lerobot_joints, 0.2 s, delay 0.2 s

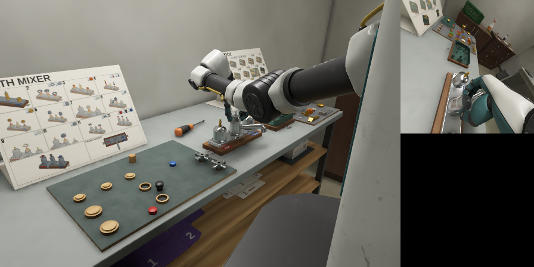R joints 54 33 36 -17 -95 93, 464 -647 99, 0 0 -100, -52 -85 -1, 31, tips 14 23 124, 24 69 125, 6 69 125, -10 42 56, -22 42 51. Torso joints 352. Base. Camera 79 219 434, 48 -78 -39, -85 -53 2
{"j1.pos": 54.0, "j2.pos": 32.8, "j3.pos": 35.9, "j4.pos": -17.3, "j5.pos": -95.1, "j6.pos": 93.0, "grip.pos": 32, "thumb_x.pos": 13.9, "thumb_y.pos": 23.1, "thumb_z.pos": 124.4, "index_x.pos": 24.0, "index_y.pos": 69.3, "index_z.pos": 125.3, "middle_x.pos": 5.7, "middle_y.pos": 68.8, "middle_z.pos": 125.4, "ring_x.pos": -10.0, "ring_y.pos": 42.3, "ring_z.pos": 56.3, "little_x.pos": -21.7, "little_y.pos": 41.5, "little_z.pos": 51.2, "t1.pos": 352.1, "forward.pos": 0.0, "left.pos": 0.0, "turn_left.pos": 0.0}

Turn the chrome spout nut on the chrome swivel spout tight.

{"j1.pos": 41.7, "j2.pos": 36.1, "j3.pos": 55.0, "j4.pos": -9.5, "j5.pos": -93.4, "j6.pos": 78.9, "grip.pos": 42, "thumb_x.pos": 14.8, "thumb_y.pos": 18.5, "thumb_z.pos": 124.4, "index_x.pos": 24.1, "index_y.pos": 74.0, "index_z.pos": 125.2, "middle_x.pos": 5.7, "middle_y.pos": 73.5, "middle_z.pos": 125.5, "ring_x.pos": -10.4, "ring_y.pos": 41.9, "ring_z.pos": 56.7, "little_x.pos": -21.0, "little_y.pos": 40.8, "little_z.pos": 51.1, "t1.pos": 352.1, "forward.pos": 0.0, "left.pos": -0.1, "turn_left.pos": 0.0}
